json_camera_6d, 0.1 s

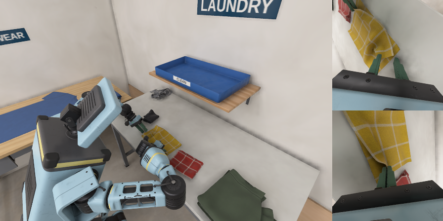R -15 265 1053, 51 28 81, 58 -81 -8, 2. L -165 151 1213, 63 75 22, -66 36 66, 35. Base. Camera 860, -6 -80 -59
{"right": {"position": [-0.015, 0.265, 1.053], "rotation": [-0.632, -0.518, 0.577, 0.585, -0.807, -0.084], "gripper": 0.002}, "left": {"position": [-0.165, 0.151, 1.213], "rotation": [-0.409, 0.558, -0.722, -0.663, 0.362, 0.655], "gripper": 0.035}, "base": [0.000, 0.000, 0.000]}

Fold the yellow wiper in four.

{"right": {"position": [-0.015, 0.265, 1.053], "rotation": [-0.632, -0.518, 0.577, 0.585, -0.806, -0.083], "gripper": 0.000}, "left": {"position": [-0.159, 0.152, 1.213], "rotation": [-0.410, 0.552, -0.727, -0.663, 0.367, 0.652], "gripper": 0.035}, "base": [0.000, 0.000, 0.000]}
